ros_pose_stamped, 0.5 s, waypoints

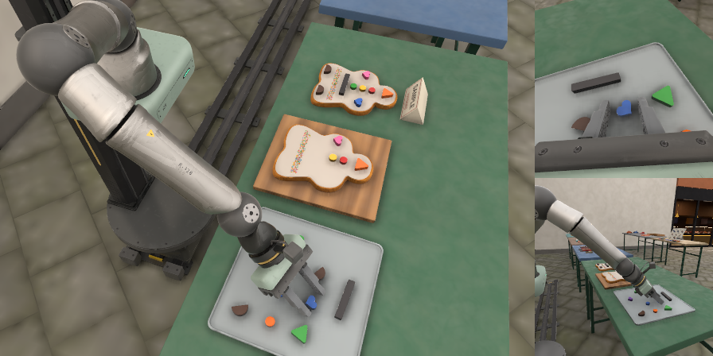R 628 -395 21, 69 -23 -68, -32 -95 0, 39. Camera 624 -662 783, -17 55 -82, 95 31 1
pose: {position: {x: 0.6285, y: -0.3949, z: 0.0211}, orientation: {x: 0.905, y: -0.147, z: 0.393, w: 0.066}}
gripper: {position: 0.0393}

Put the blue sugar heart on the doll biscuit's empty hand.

pose: {position: {x: 0.6284, y: -0.3944, z: 0.0251}, orientation: {x: 0.905, y: -0.147, z: 0.393, w: 0.066}}
gripper: {position: 0.0163}
